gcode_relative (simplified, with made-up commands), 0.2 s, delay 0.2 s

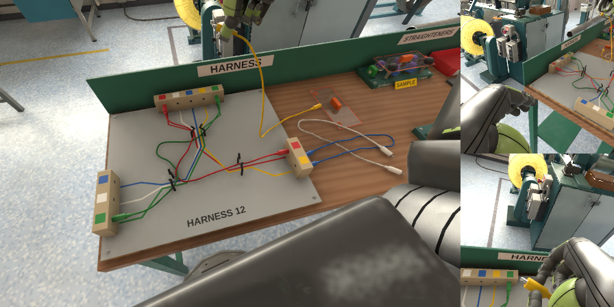R 455 -171 284, 18 27 -95, 85 -53 1, 1, tips 19 35 106, 19 56 107, 7 45 62, -10 43 55, -22 42 51. L 395 457 257, -34 -51 -79, -77 64 -8, 96, tips 15 12 123, 21 -106 124, 4 -106 125, -13 -107 122, -28 -104 102. Base. Head -23 57. Camera 87 -26 486, 51 -21 -84, -39 -92 0

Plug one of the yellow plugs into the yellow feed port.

T1 G91 G1 X-15.7 Y29.7 Z-42.6 A-0.8 B0.7 C-1.5 S0.0
